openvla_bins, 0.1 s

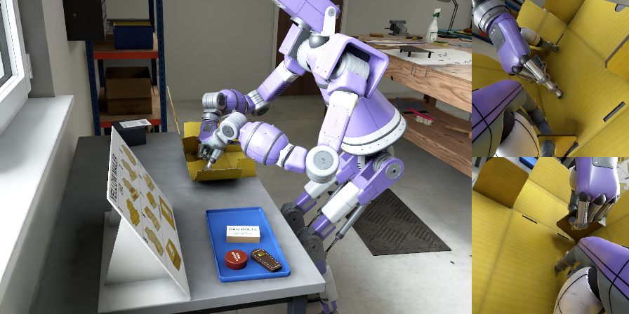R -100 10 1639, -9 92 39, -15 37 -91, 73, tips 15 -13 123, 15 107 123, 7 43 74, -10 40 66. L -107 40 1491, -43 87 24, 28 38 -88, 0, tips 17 -37 105, 19 -52 106, 7 -45 62, -10 -43 56. Base. Camera 655, 2 -92 -39

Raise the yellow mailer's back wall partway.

128 128 128 128 128 128 155 128 128 128 128 128 128 128 128 128 128 128 128 129 130 129 127 127 130 0 128 128 128 128 128 128 128 128 128 128 128 128 128 128 128
